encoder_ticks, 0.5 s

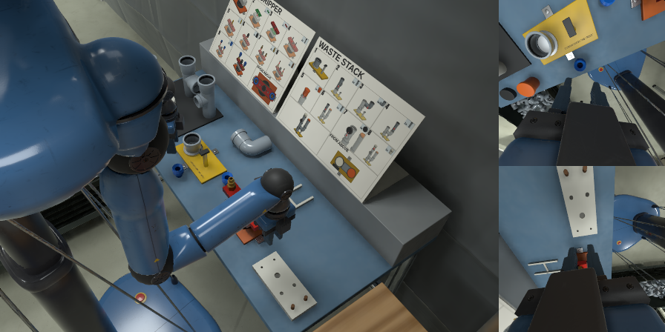R joints 12 -11 116 0 -106 86, 358 -274 162, 0 0 -100, -99 14 0, 22. L joints -8 -10 115 0 -105 -37, 367 173 161, 0 0 -100, -71 -71 0, 39. Torso joints 795. Base. Camera -120 -689 1204, 44 47 -77, 72 -69 0
2185,1926,3370,2051,846,3031,22,1953,1936,3359,2050,850,1632,39,795,0,0,2048

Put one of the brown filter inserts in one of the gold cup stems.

2399,1915,3263,2045,968,2255,22,1953,1936,3359,2050,850,1633,39,795,0,0,2048
